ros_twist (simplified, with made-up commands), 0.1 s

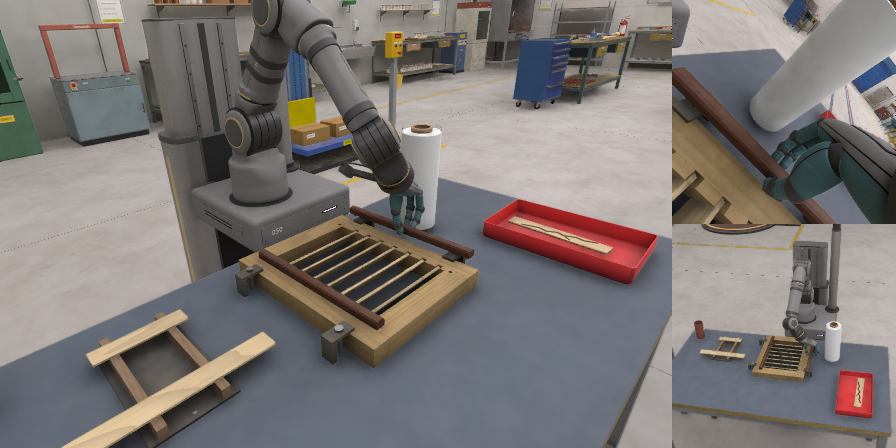R 416 95 57, 0 0 -100, -2 100 0, 19, tips 12 22 105, 20 53 106, 6 54 106. Base. Camera 859 -496 420, -66 61 -44, 69 72 -3

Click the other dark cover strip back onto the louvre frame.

twist: {linear: {x: -0.003, y: -0.005, z: 0.007}, angular: {x: 0.00, y: 0.00, z: 0.00}}
gripper: {position: 0.000}
thumb: {thumb_x: 0.000, thumb_y: -0.013, thumb_z: 0.001}
index: {index_x: 0.001, index_y: -0.026, index_z: 0.001}
middle: {middle_x: 0.000, middle_y: -0.037, middle_z: 0.001}
cmd_vel: {linear: {x: 0.000, y: 0.000}, angular: {z: 0.00}}
